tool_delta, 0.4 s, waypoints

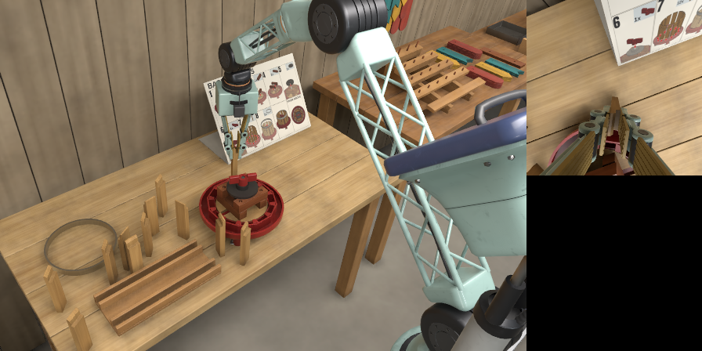R -36 955 1251, 0 100 0, 98 0 20, 15. Base. Camera 1096, 4 64 76, 100 -6 0

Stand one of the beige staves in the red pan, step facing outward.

R469519419500499485485
